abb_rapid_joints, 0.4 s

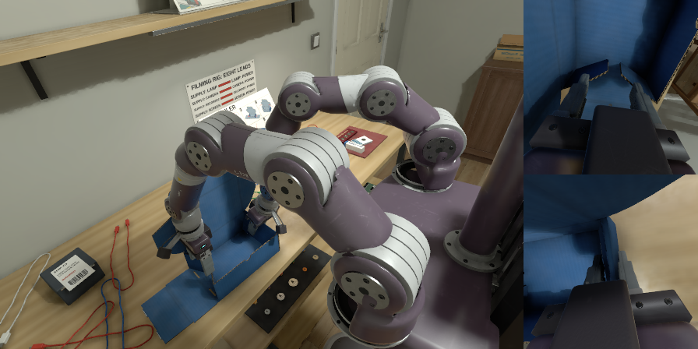R joints -23 51 28 92 33 -16 1, 481 -46 42, 40 1 -92, -19 -98 -9, 25. L joints -2 46 33 69 1 31 -101, 510 169 85, 1 -1 -100, -97 23 -1, 66. Torso joints 790. Base. Camera 24 469 751, 50 -64 -58, -82 -56 -9
T_ROB_R: MoveAbsJ [-23.0,51.2,27.9,92.2,32.8,-15.6,1.4], vmax, fine, tool0;
T_ROB_R: g_MoveTo 24.6;
T_ROB_L: MoveAbsJ [-2.3,46.2,32.7,69.2,0.5,31.4,-101.3], vmax, fine, tool0;
T_ROB_L: g_MoveTo 65.8;
Set_torso [790.5];
Set_base [0.0,0.0,0.0];

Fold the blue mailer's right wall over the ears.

T_ROB_R: MoveAbsJ [-27.9,59.3,18.3,95.4,58.5,-23.9,-20.4], vmax, fine, tool0;
T_ROB_R: g_MoveTo 9.0;
T_ROB_L: MoveAbsJ [-2.2,47.6,32.7,68.4,0.2,31.6,-101.0], vmax, fine, tool0;
T_ROB_L: g_MoveTo 66.4;
Set_torso [789.6];
Set_base [0.0,-0.1,0.0];
